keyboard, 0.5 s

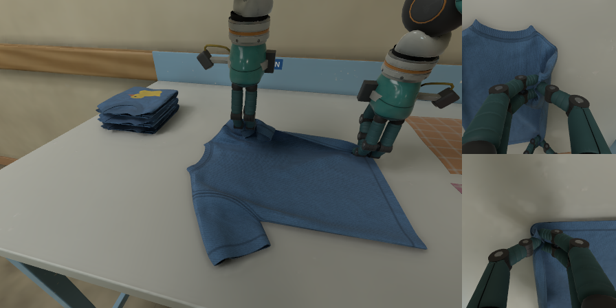R 261 230 345, 4 99 15, -23 15 -96, 0, tips 0 -5 142, 12 7 144, -12 8 144. L 32 188 377, 3 99 15, 24 -15 96, 0, tips 0 5 142, 12 -8 144, -12 -5 144. Base. Head 14 35. Camera 1055, 0 58 81, 100 0 0

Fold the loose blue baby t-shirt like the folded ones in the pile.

R> a2 s7 L> a6 f14 s25
